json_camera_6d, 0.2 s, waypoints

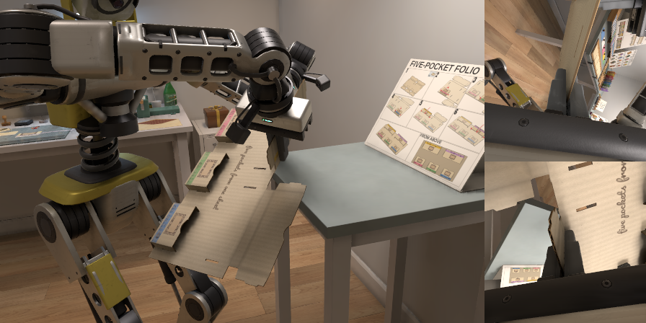R 68 -16 698, 18 61 77, -89 -23 39, 2. L 46 -86 813, -42 76 -50, -43 -65 -62, 1. Camera 1191, -6 -94 -33
{"right": {"position": [0.068, -0.016, 0.698], "rotation": [-0.418, 0.756, -0.503, -0.891, -0.234, 0.389], "gripper": 0.002}, "left": {"position": [0.046, -0.086, 0.813], "rotation": [0.795, 0.049, -0.604, -0.433, -0.652, -0.623], "gripper": 0.001}}

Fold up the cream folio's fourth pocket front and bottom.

{"right": {"position": [0.050, -0.037, 0.680], "rotation": [-0.413, 0.759, -0.502, -0.902, -0.266, 0.340], "gripper": 0.041}, "left": {"position": [0.045, -0.086, 0.813], "rotation": [0.569, -0.208, -0.795, -0.705, -0.621, -0.342], "gripper": 0.000}}
